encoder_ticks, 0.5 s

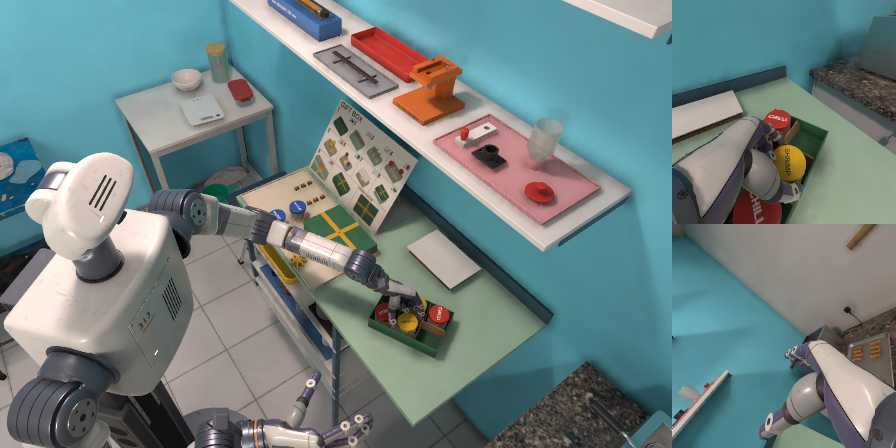R joints 9 16 -14 141 12 -49 98, 500 -82 428, 50 86 3, 86 -50 8, 96, tips 15 -12 123, 21 106 124, 4 106 125, -13 107 122, -28 104 102. L joints 13 40 -19 91 29 -45 66, 612 330 61, 30 -46 -84, -83 -56 1, 42, tips 15 -7 125, 15 -86 126, 6 -43 74, -10 -41 65, -22 -39 58. Torso joints 889. Camera 562 -422 1248, -14 66 -74, 98 22 1
2146,2233,1887,3653,2182,1490,3166,96,15,-12,123,21,106,124,4,106,125,-13,107,122,-28,104,102,2195,2505,1834,3080,2375,1536,2795,42,15,-7,125,15,-86,126,6,-43,74,-10,-41,65,-22,-39,58,889

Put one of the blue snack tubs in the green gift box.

2144,2233,1886,3656,2181,1490,3166,96,15,-12,123,21,106,124,4,106,125,-13,107,122,-28,104,102,2109,2548,1906,3213,2316,1460,2913,44,15,-6,125,15,-87,126,6,-43,73,-10,-40,66,-21,-39,59,889
